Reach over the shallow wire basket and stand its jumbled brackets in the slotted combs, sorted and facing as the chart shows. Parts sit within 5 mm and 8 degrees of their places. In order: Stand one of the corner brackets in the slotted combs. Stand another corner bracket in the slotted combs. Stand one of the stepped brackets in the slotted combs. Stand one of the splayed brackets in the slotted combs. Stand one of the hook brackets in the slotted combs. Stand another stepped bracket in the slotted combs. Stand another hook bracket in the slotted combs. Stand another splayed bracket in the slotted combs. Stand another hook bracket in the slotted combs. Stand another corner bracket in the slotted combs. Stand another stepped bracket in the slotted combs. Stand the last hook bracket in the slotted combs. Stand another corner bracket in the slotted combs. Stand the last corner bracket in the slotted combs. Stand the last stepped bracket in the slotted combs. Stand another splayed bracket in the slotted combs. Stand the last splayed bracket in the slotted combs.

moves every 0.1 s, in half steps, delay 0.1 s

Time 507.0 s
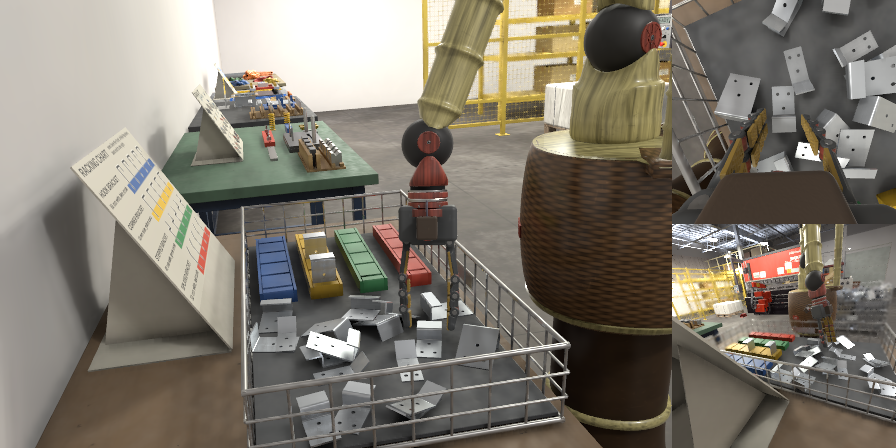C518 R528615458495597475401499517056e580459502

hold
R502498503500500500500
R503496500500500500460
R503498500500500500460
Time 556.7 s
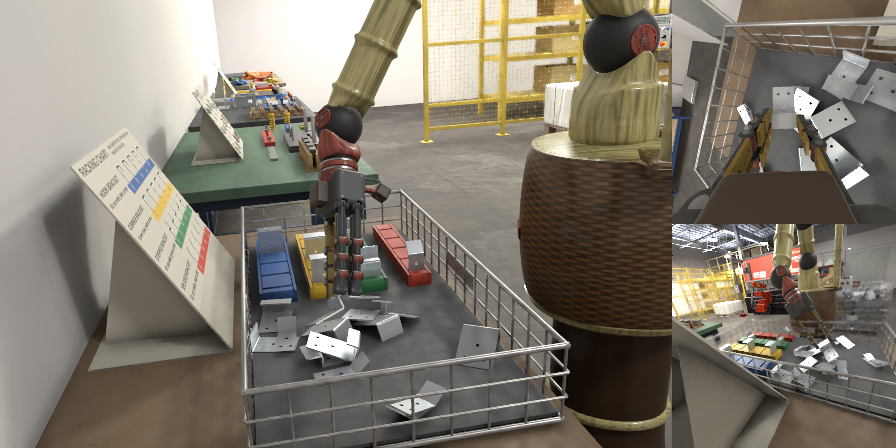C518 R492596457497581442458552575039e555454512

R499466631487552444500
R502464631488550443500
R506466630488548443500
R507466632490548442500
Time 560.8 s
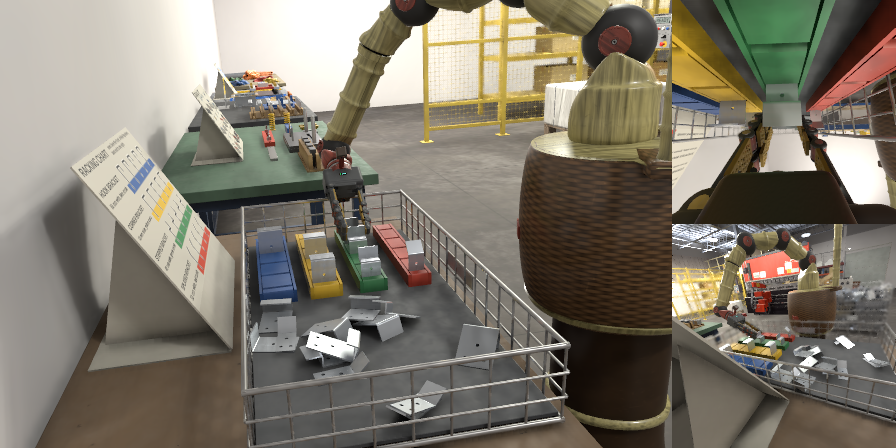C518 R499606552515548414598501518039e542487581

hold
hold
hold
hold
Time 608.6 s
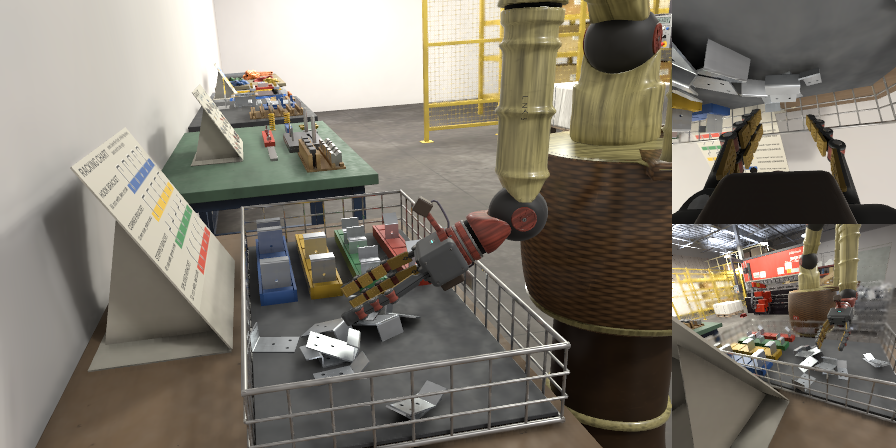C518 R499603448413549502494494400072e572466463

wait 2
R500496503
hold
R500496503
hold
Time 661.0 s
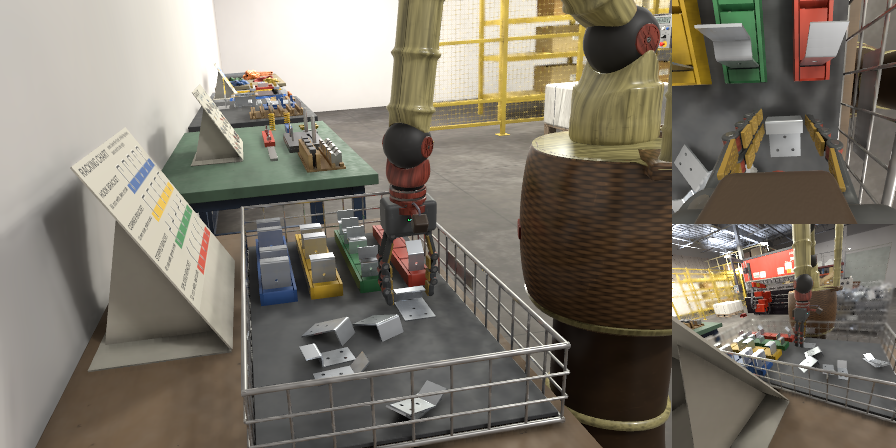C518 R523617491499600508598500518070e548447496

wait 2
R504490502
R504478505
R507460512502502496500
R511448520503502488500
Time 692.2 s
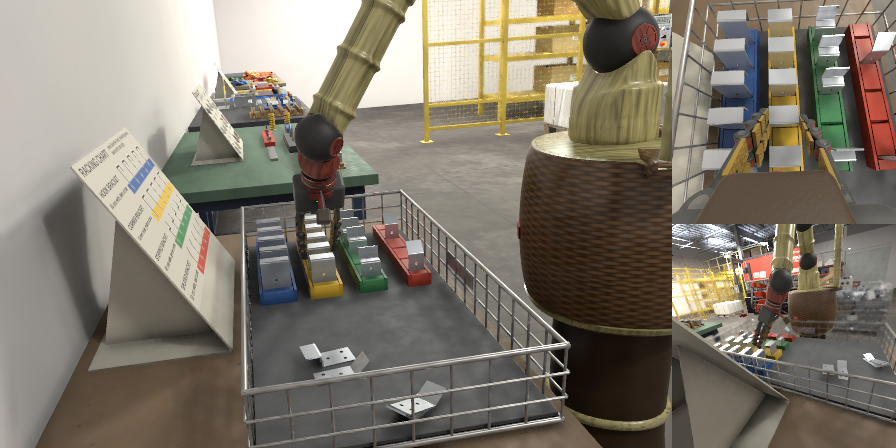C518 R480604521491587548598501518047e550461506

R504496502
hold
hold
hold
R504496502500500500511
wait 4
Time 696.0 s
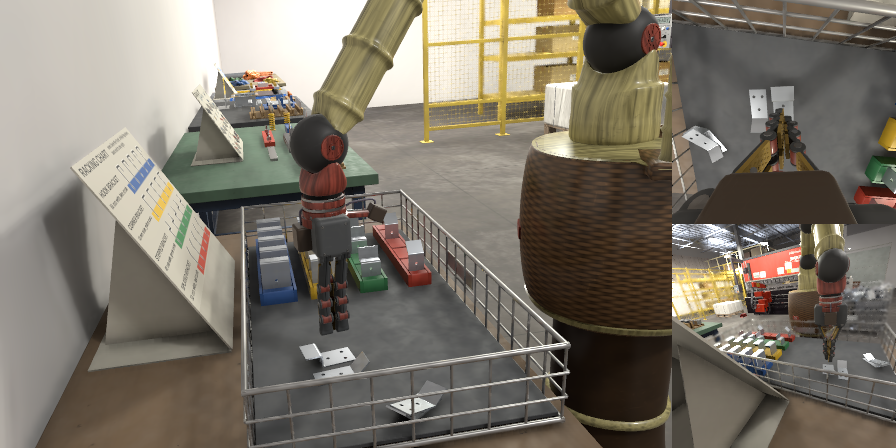C518 R489609446500600500467500595000e551462483

R503532500
R502532499
R503534500
R503528500
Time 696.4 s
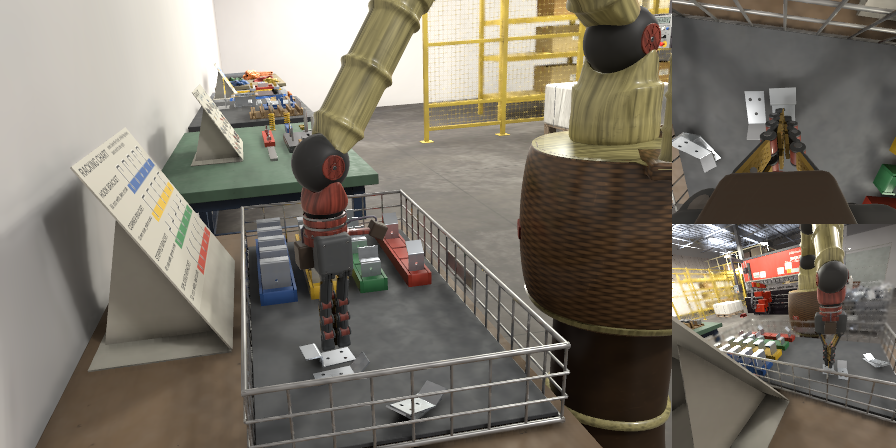C518 R489616446500600500468500595000e549466482

R501520502
R502510503
R507502505
R515502509
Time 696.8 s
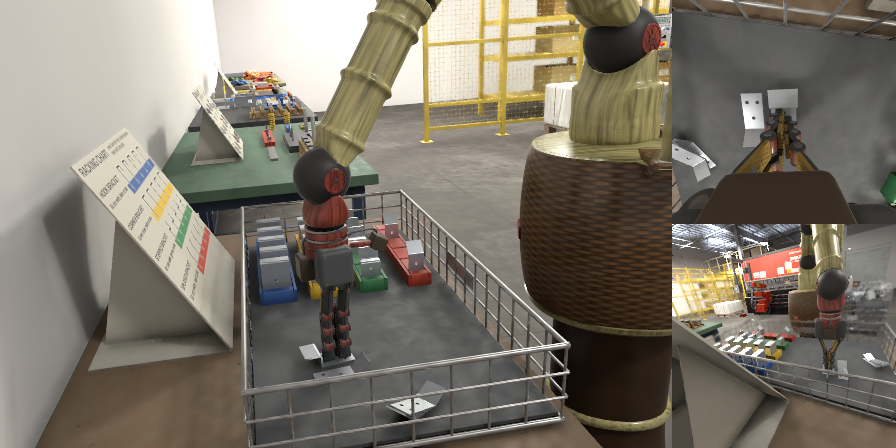C518 R489620446499600500468500595000e548470481

R528502519
R537502527
R543502532
R546502532
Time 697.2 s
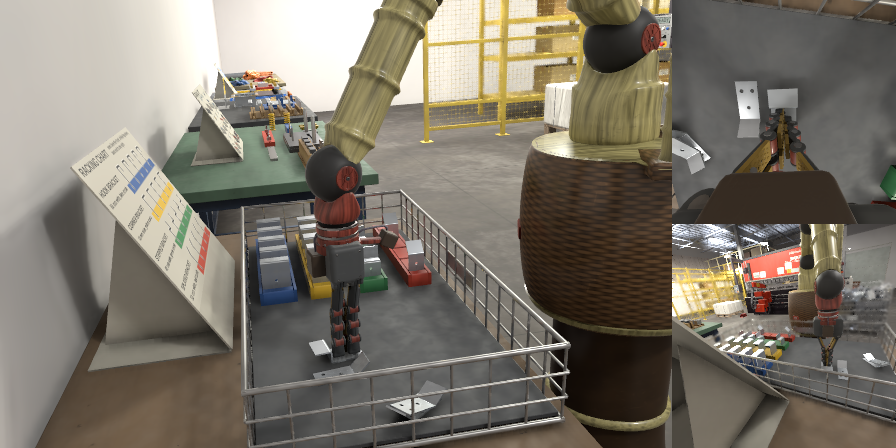C518 R494620449499600499468500595000e549467482

R546502532
R541502529
R531502524
R521502517
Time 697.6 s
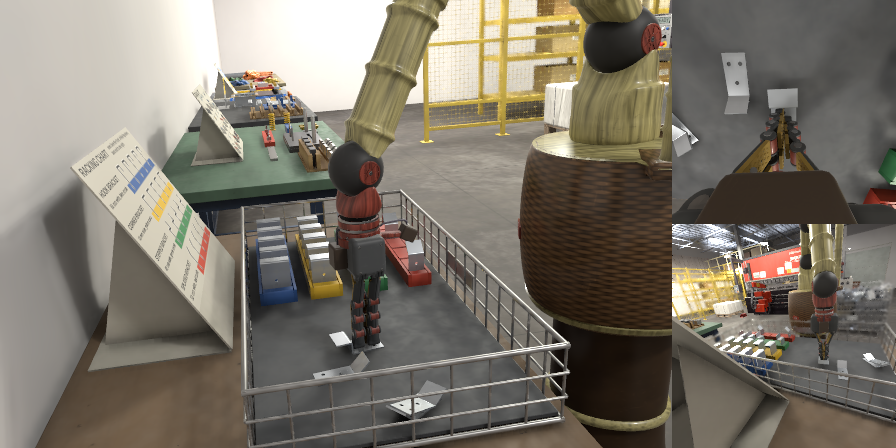C518 R502620455499600499468500595000e552463485

hold
hold
hold
R507494505
R505482503500500497500
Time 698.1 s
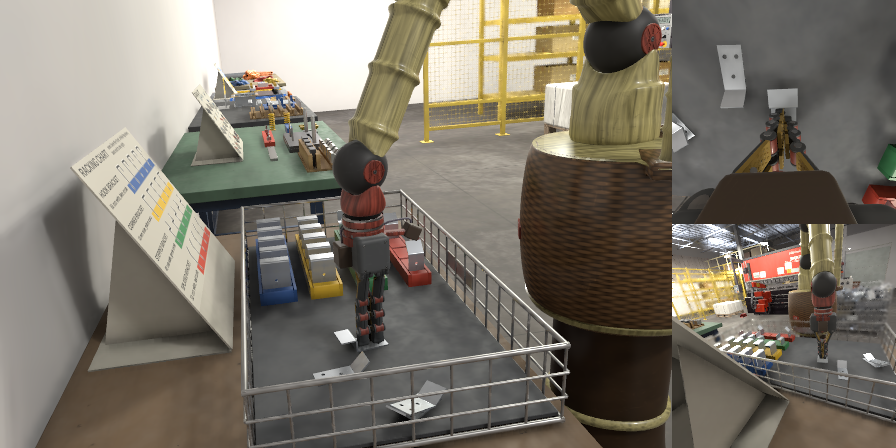C518 R503620456499600500468500595000e553462485

R497458500502500493500
R489438496506500488540
R477442493511500476540
R469458489516502462540
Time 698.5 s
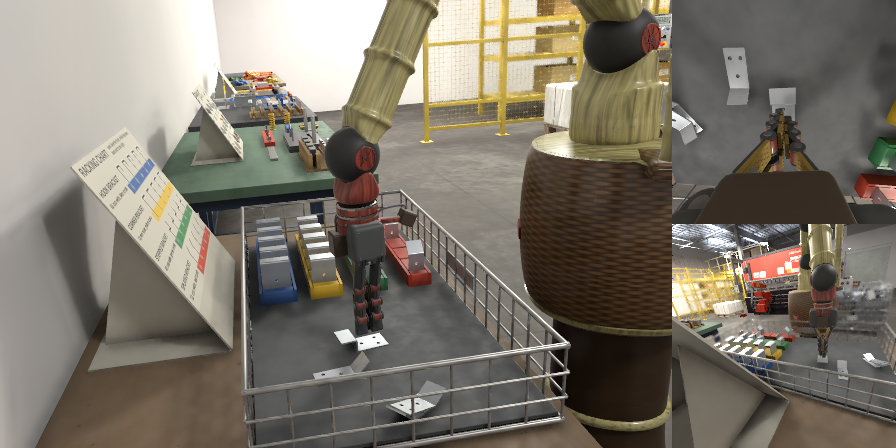C518 R502613456504600502468500595000e554459486

R464476487517502454540
R470484488514500453540
R478486495512498457540
R485486497510498461540
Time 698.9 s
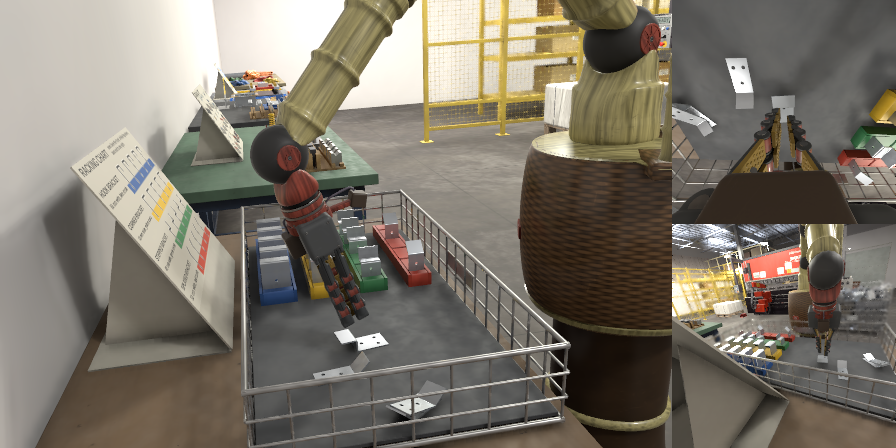C518 R495607453534593513468499595014e542473483

R490488497508500471533
R497492500505500481500
R501494502
hold
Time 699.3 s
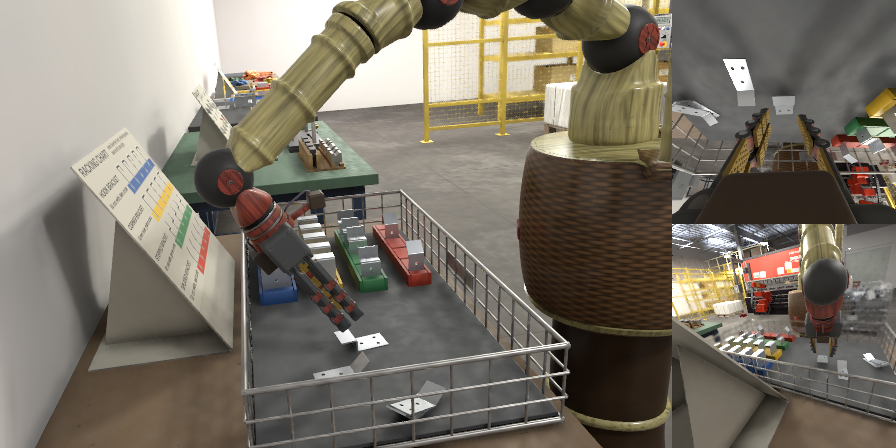C518 R492606452553583518467500594050e534490481

hold
hold
R501508502
R501520502
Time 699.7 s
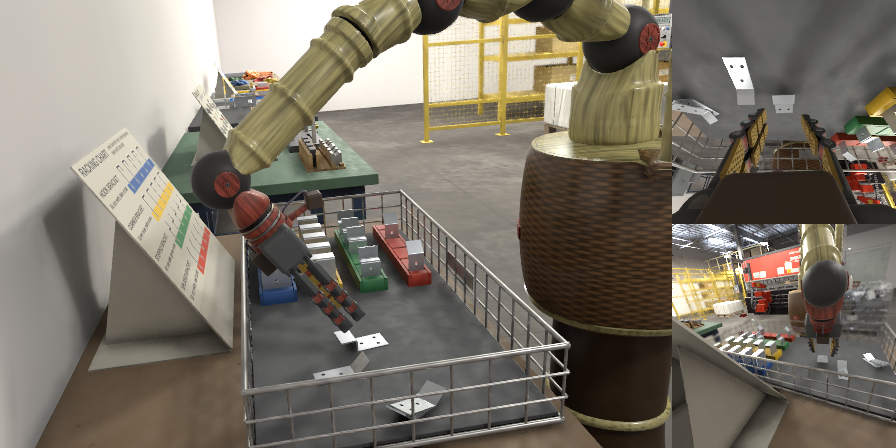C518 R492606452554582519467500594056e534491480

R502530503
R502532503
R504530502
R504526502500500500460
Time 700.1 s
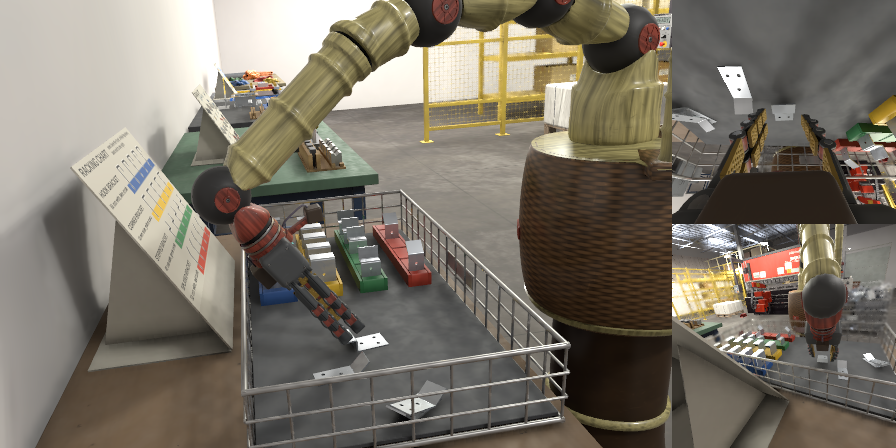C518 R492612452554582519467500594056e533496480

R503518500500500500460
R504510502498500501460
R503502500
hold
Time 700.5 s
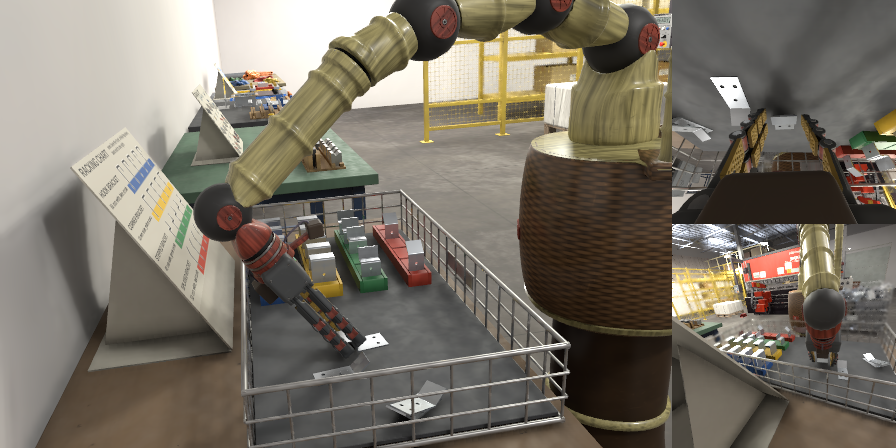C518 R492617452554582519467500594056e532500480

R502496503500500500460
R501494502500500500460
R503496500500500500460
R504496502
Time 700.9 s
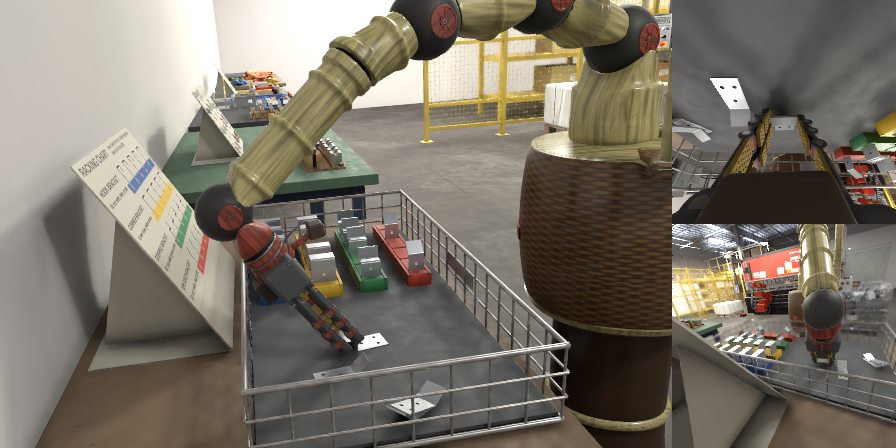C518 R492617452554582518467500594040e532500480

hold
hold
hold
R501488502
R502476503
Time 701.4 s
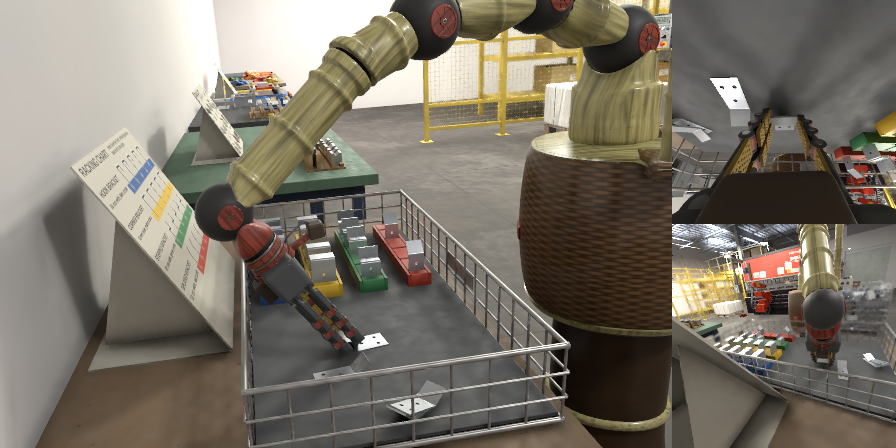C518 R492617452554582518467500594039e532500480

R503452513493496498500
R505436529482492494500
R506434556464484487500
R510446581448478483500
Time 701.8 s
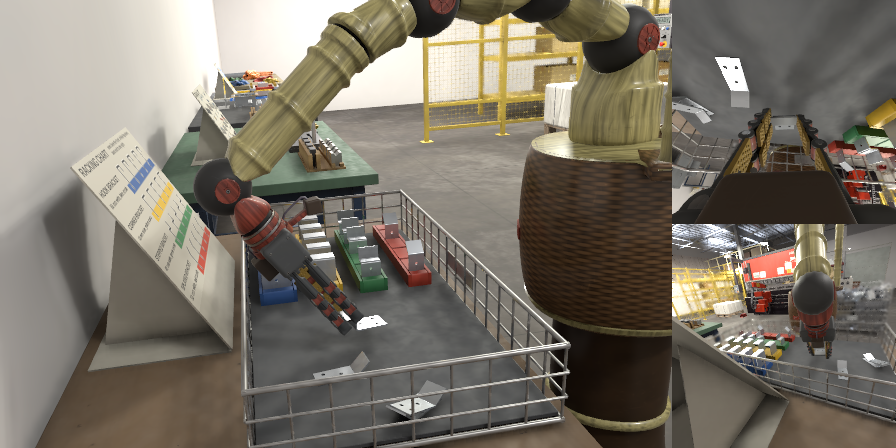C518 R492608456555582513463510592040e532491483

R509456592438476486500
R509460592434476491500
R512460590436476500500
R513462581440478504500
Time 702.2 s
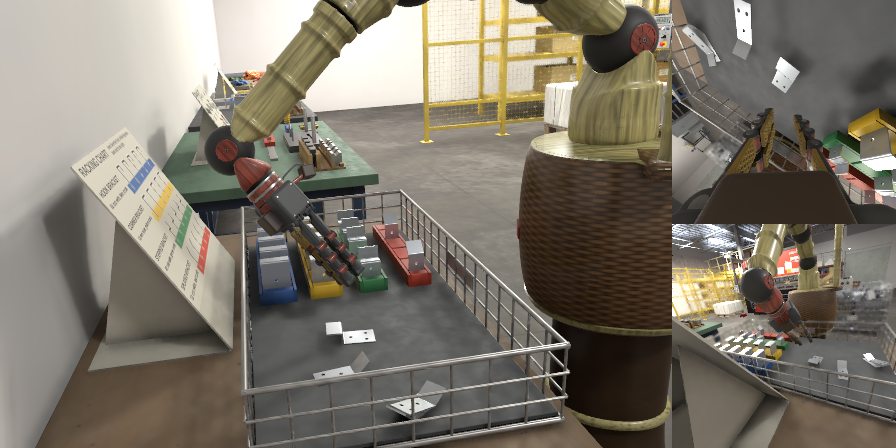C518 R493599475562578488450551570028e530479502

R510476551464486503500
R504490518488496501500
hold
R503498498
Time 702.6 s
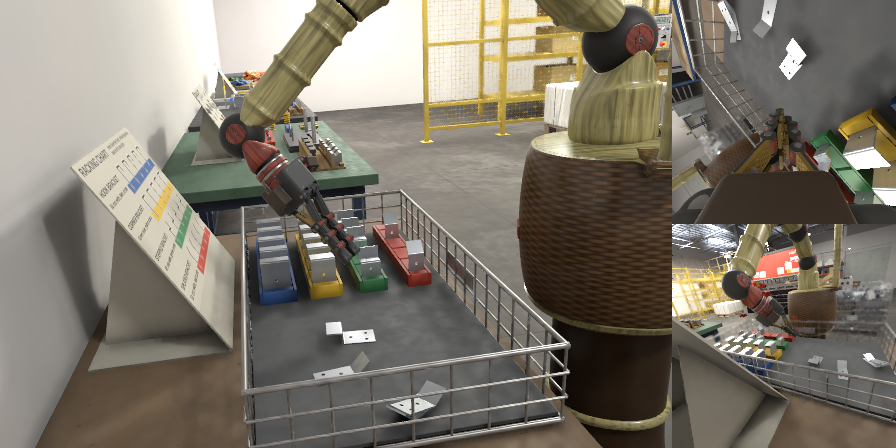C518 R494595484561575475444563553000e531474514

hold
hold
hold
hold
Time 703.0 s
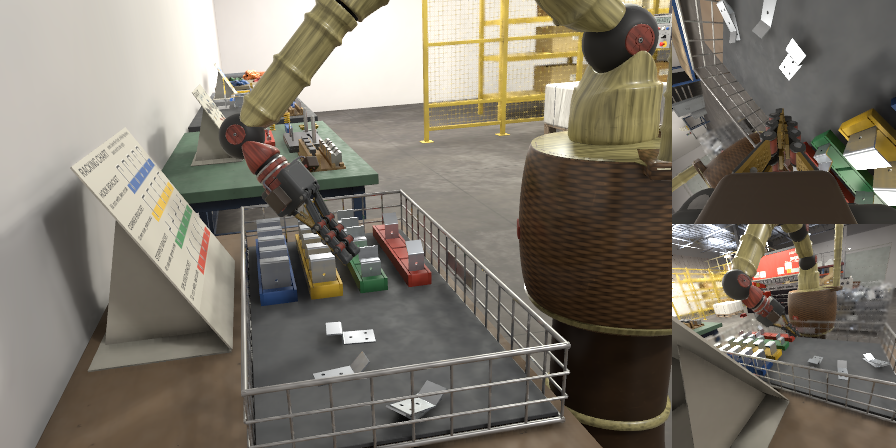C518 R495595484562575476444563553000e531474514

R501494494507500505500
R500492484511500511540
R497488467523502525540
R494484451533504538540
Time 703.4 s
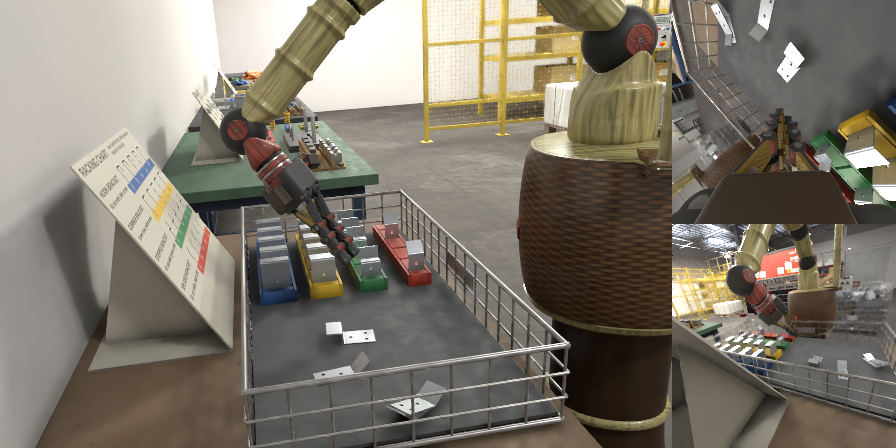C518 R494595482557580480441557557000e533471512

R489478435534504550540
R486478427530504558540
R483478424519504559540
R485480430508504552540
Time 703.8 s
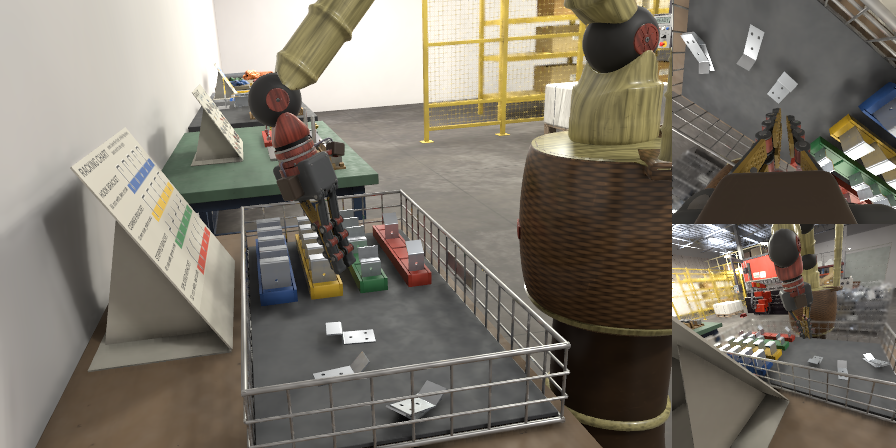C518 R491591467523597499429518568012e546455499

R492484451503502536540
R496488472499500521535
R499494488
hold
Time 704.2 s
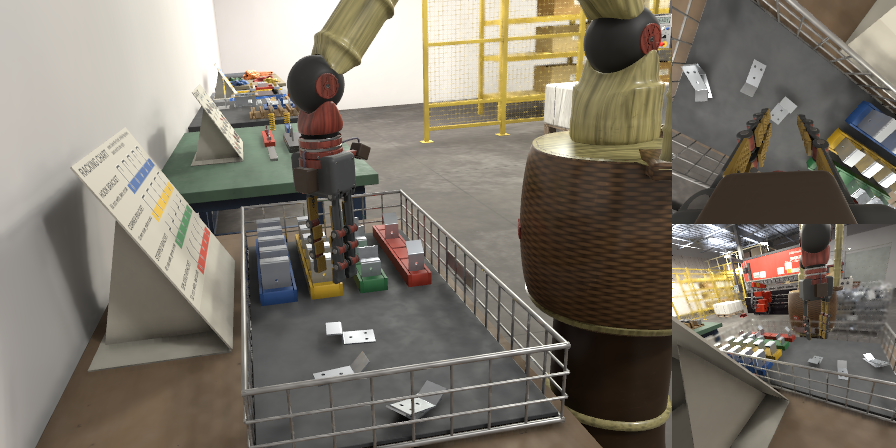C518 R489589457500600500428500569047e557447493

hold
hold
R502502503502508496500
R498508504504518489496
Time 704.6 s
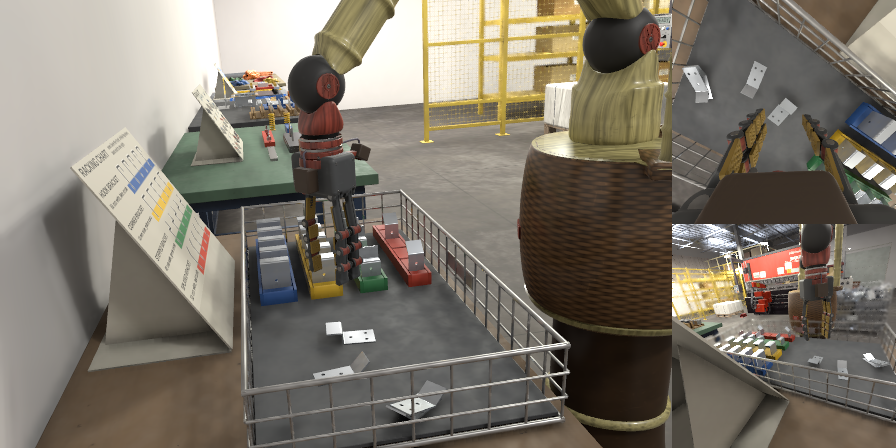C518 R489589457500600500428500570060e558447493

R494522505507532477500
R491532507511544466500
R492540509516554459500
R495542509518556455500
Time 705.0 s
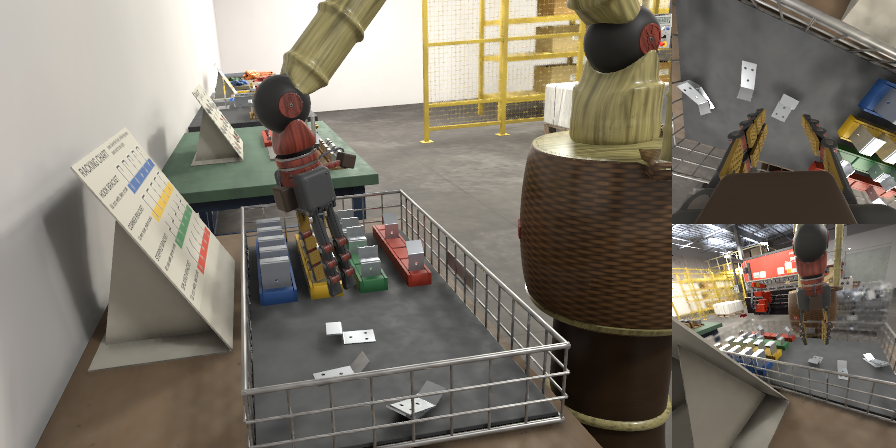C518 R487595458520598505450506586056e549457490

R500540510521554455500
R503538510521548458500
R506526508515534470500
R506516508509520480500
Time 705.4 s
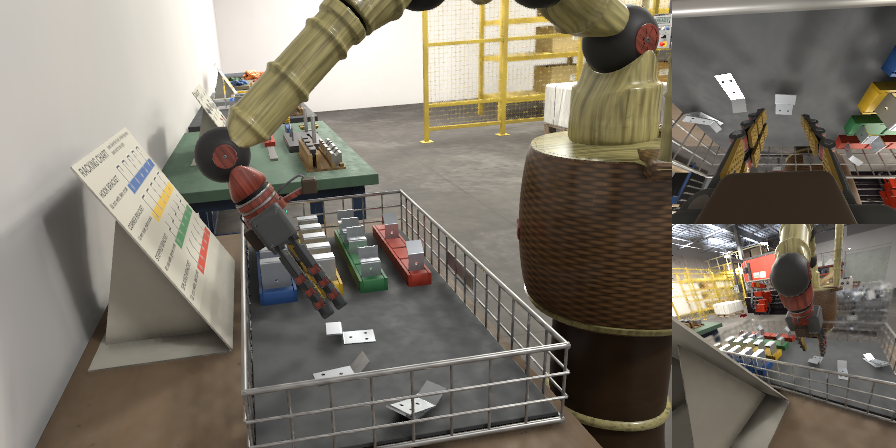C518 R486604460551586505486502599056e533482490

hold
R505500503500504497500
hold
R502498503500500500500
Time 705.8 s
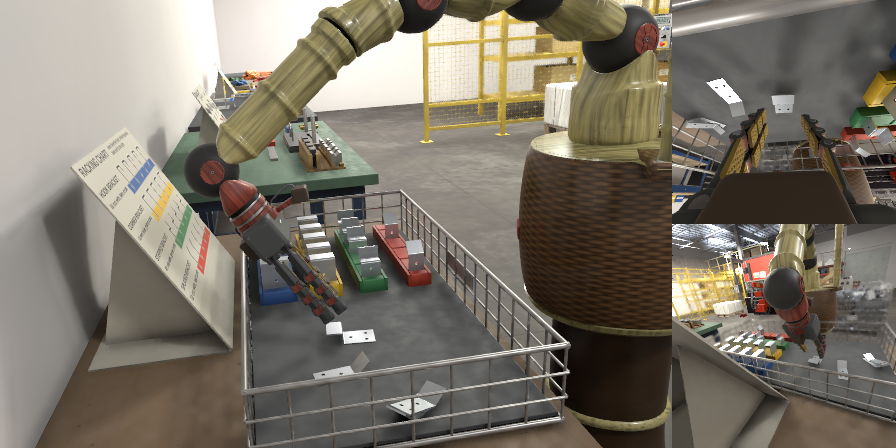C518 R487606460557582504493500600056e530490490

R501498502
R503506500
R503518500
R503528500
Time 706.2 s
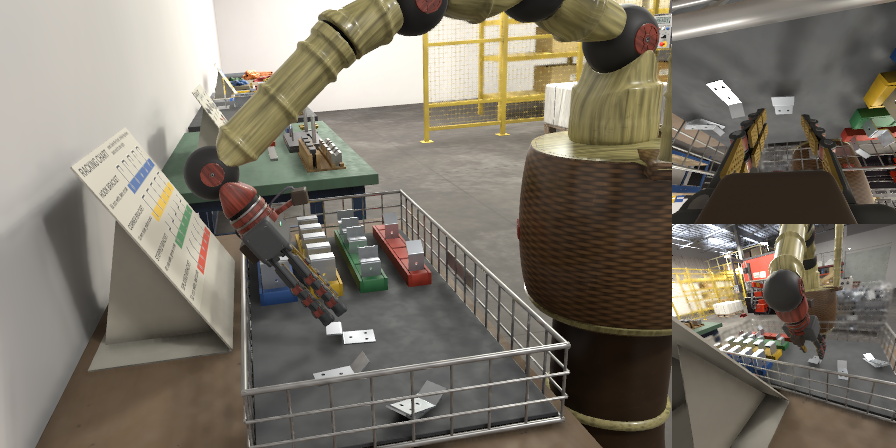C518 R487607460557582504493500600056e529491490

R504532502
R503530500
R504526502500500500460
R502518503500500503460
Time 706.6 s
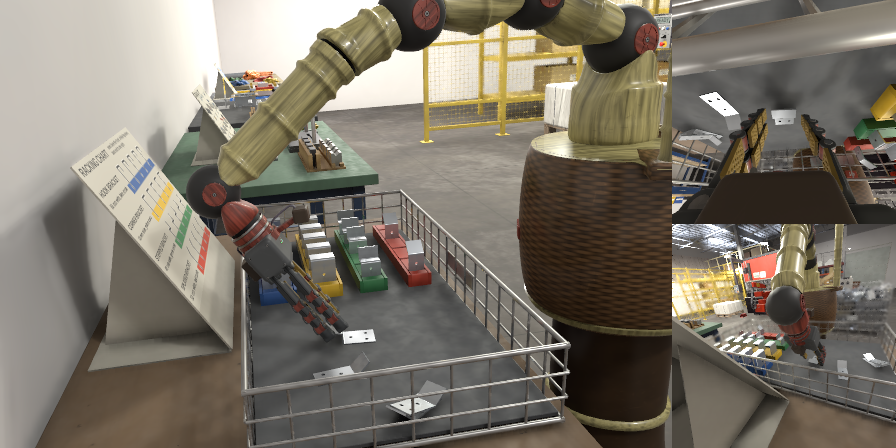C518 R487615460557582504493500600056e528497490

R502510503500500503460
hold
R504498502500500500460
R503496500500500500460
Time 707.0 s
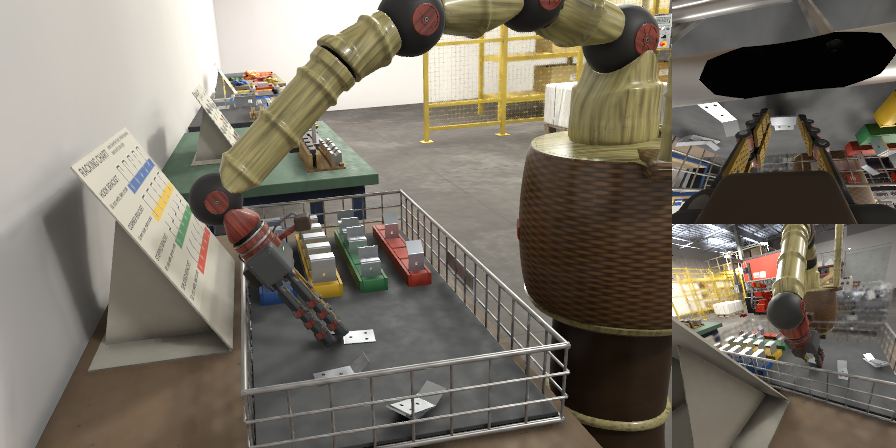C518 R487617460557582504493500600041e528499490

R503496500500500500490
R503496500500500500490
R503496500500500500490
hold
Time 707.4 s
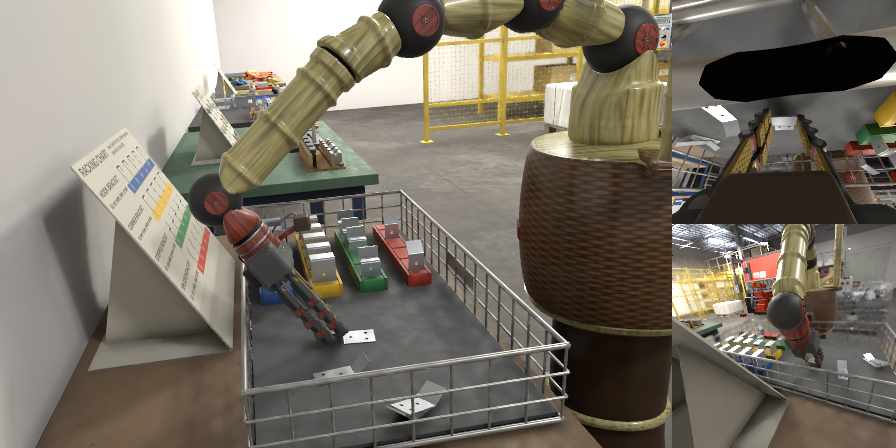C518 R487617460557582504493500600039e528499490

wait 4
R502488503
R504476505497498500500
R504452515492494499500
R507434528482490496500
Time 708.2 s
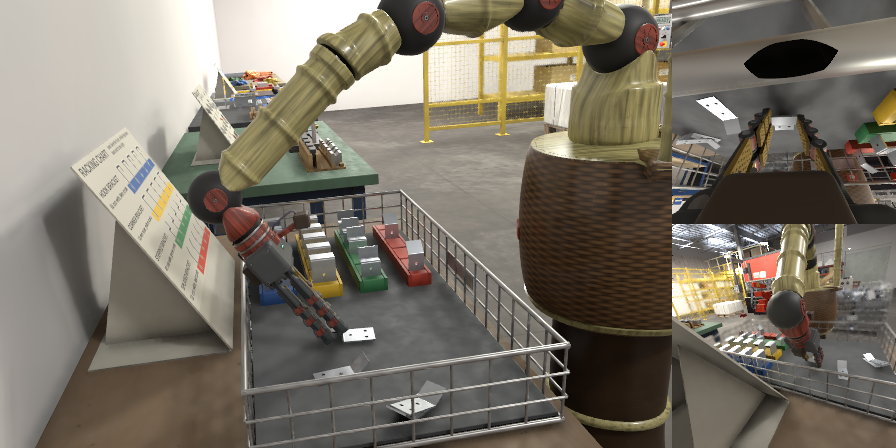C518 R487615460557582504492500600039e528497490

R510432551463480496500
R513446571445472495500
R515456583438468498500
R515460583436468502500
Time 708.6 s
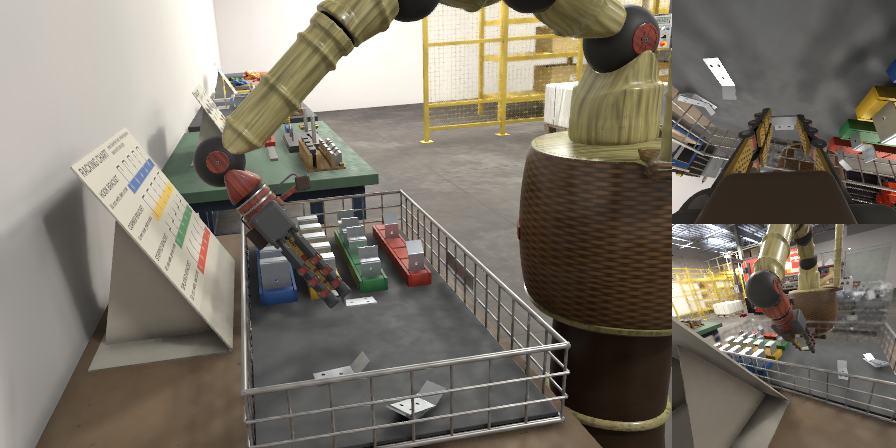C518 R488603470559580492479525594039e529484500

R518460580438470508500
R519460579440472514500
R518458578439474520500
R518460578440474524500
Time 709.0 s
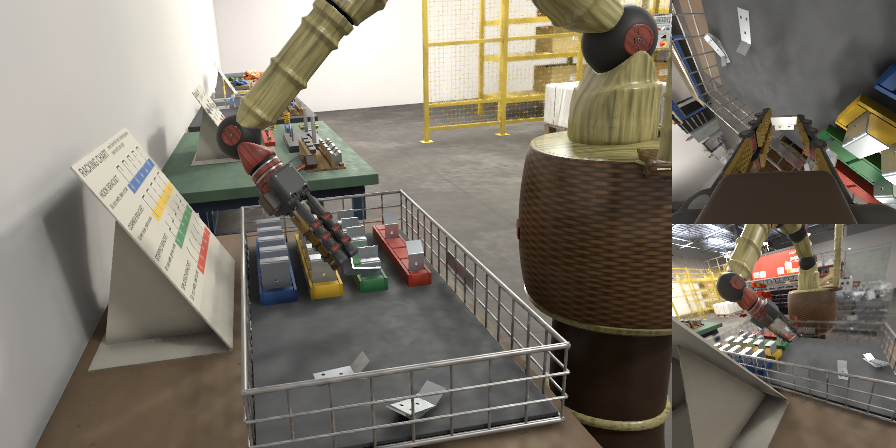C518 R491596487558575469457561567039e530474518

R518460578442476530500
R520460576445476536500
R520462576448478541500
R521464575452480546500
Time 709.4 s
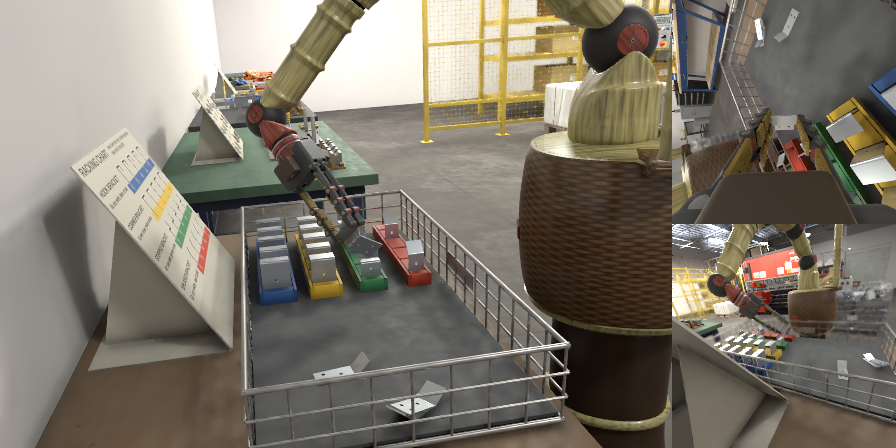C518 R494588503550569447433569528039e536466536

R521472575456482550500
R521484575460484552500
R521508575462484555500
R519530572466486557500
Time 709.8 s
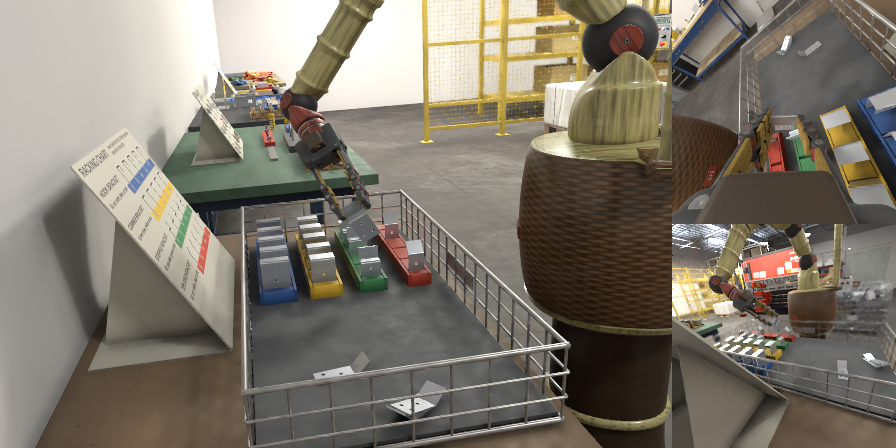C518 R498583519534564431411545497039e544460551

R518554562475490553500
R515566552484492544500
R512554531491494530500
R507530515496498518500
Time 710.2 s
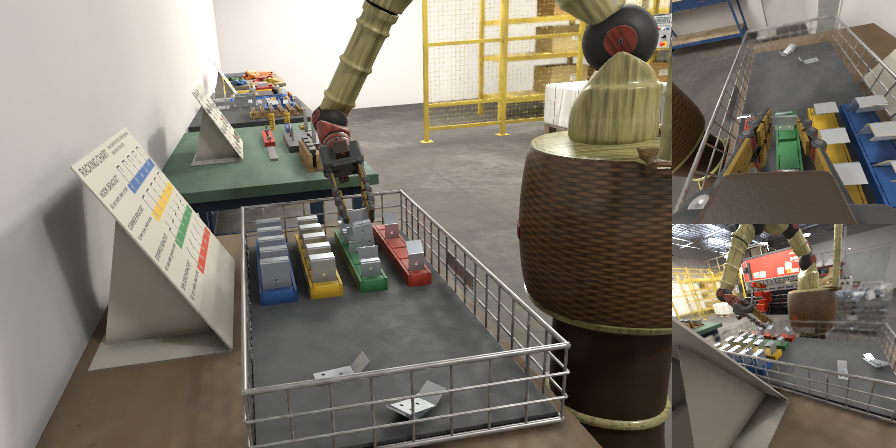C518 R502593533517558420402507484039e547468564

R505510506
hold
hold
hold
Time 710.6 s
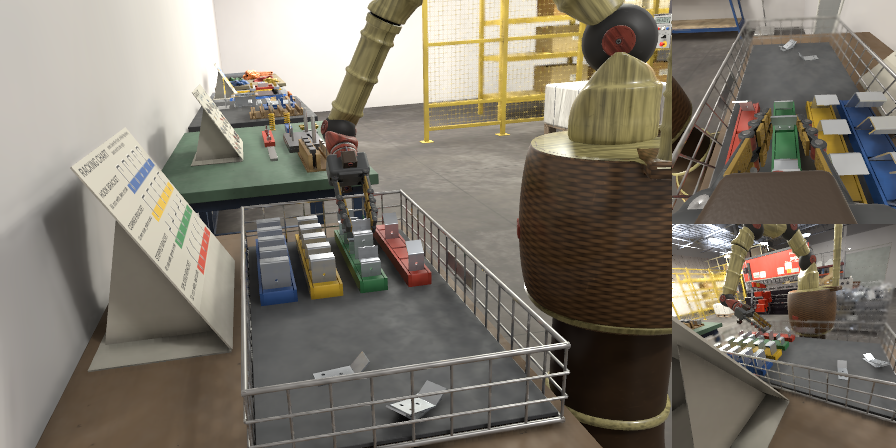C518 R502598535513558420401499483039e547470567

hold
R502496499498500501500
R502500499
R502506499
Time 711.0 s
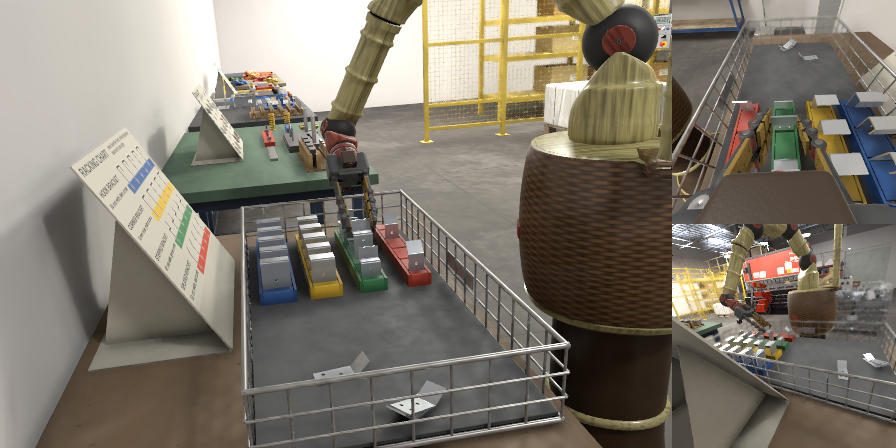C518 R502598535513558420402499483039e547470567

R500512500
R500516500
R501520502
R503524500
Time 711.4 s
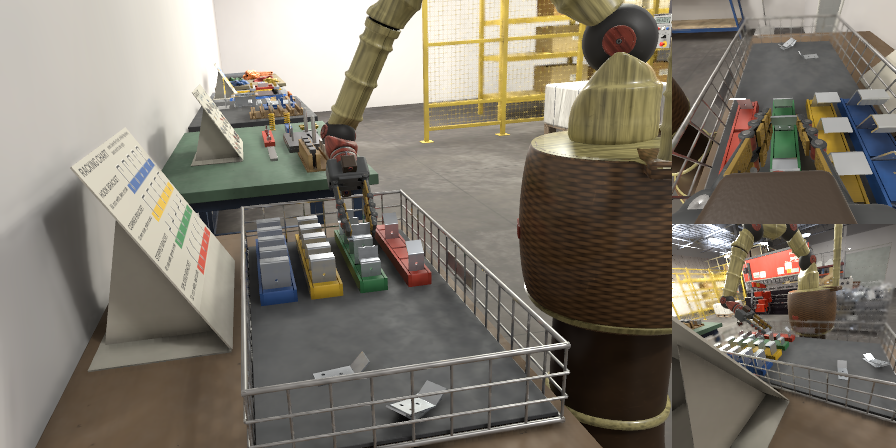C518 R502601535513558419402499483039e546473567

R503524500
R502520499
R503512500503500500500
hold
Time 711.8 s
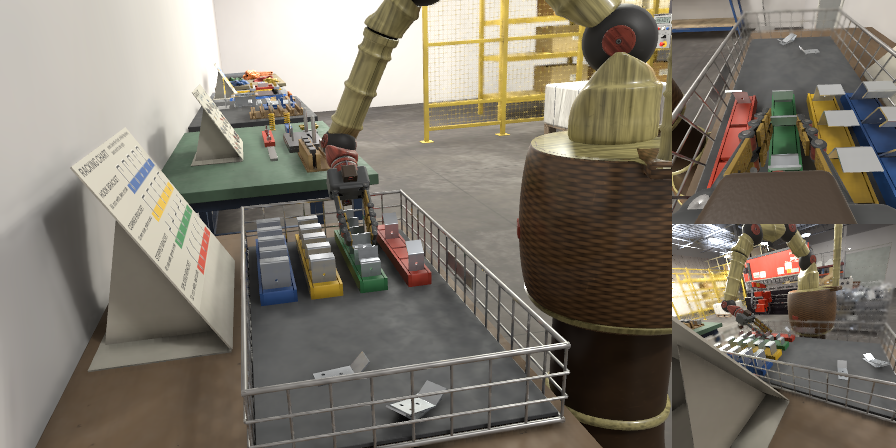C518 R502606535513557419402499483039e545477568

hold
R501496502500500500511
hold
hold
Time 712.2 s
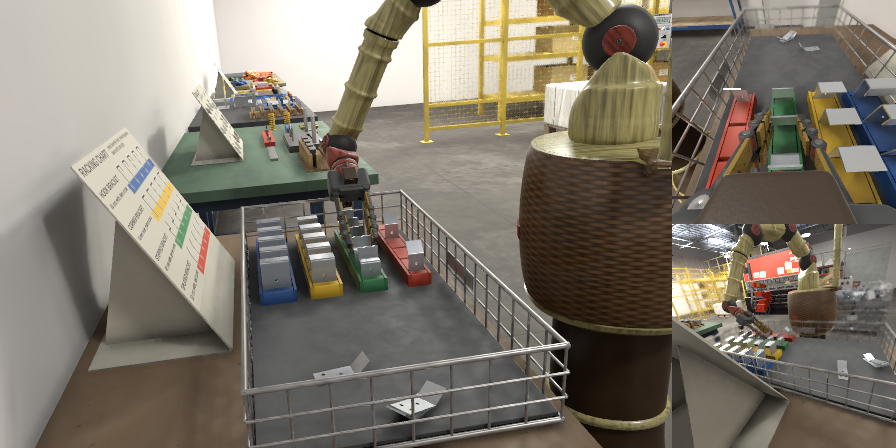C518 R502607535513558420401499483039e545478568

hold
hold
R502498499
hold
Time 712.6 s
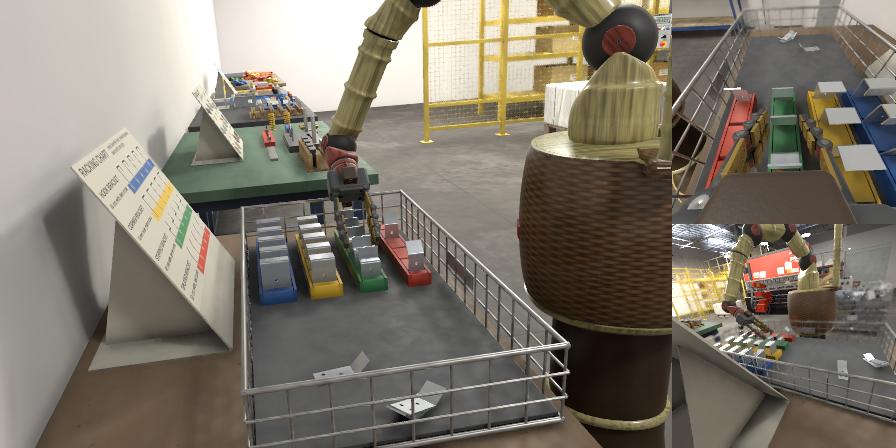C518 R502607535513558420402499483050e545478568

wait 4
R502496499
hold
hold
R502496499
hold
hold
R503490500
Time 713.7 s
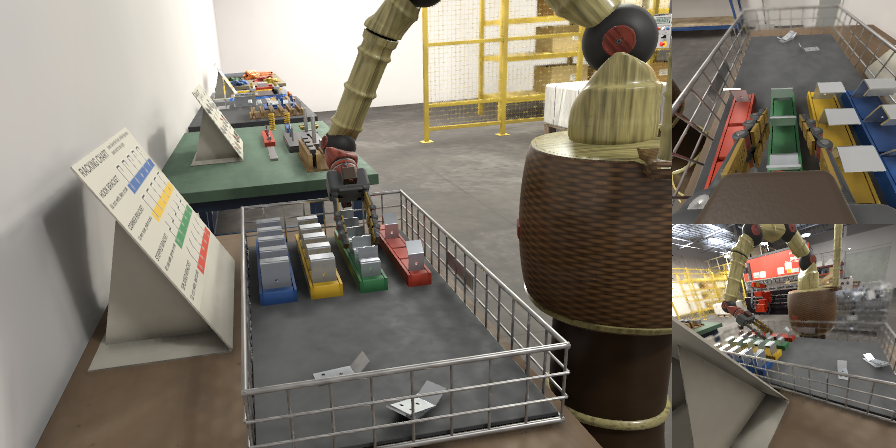C518 R502607535514558420402499483050e545478568

R502478499
R503452498
R504432486503500495497
R510436449520500477500
